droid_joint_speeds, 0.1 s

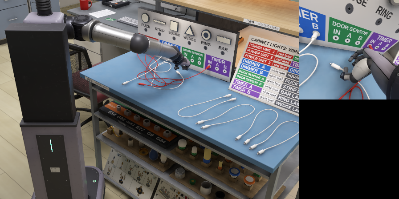R joints 98 118 57 83 79 19 -127, 277 -650 893, 43 15 -89, 34 -94 0, 12, tips 14 22 90, 14 57 91, 5 37 62, -8 34 56. Torso joints 836. Base. Camera -1522 -434 1796, 85 -2 -52, -2 -100 1

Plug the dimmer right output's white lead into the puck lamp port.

[0.00, 0.00, 0.00, 0.00, -0.01, 0.00, 0.01, 0.85, 0.000, 0.000, 0.000, 0.000, 0.000, 0.000, 0.000, 0.000, 0.000, 0.000, 0.000, 0.000, 0.000, 0.000, 0.000, 0.00]
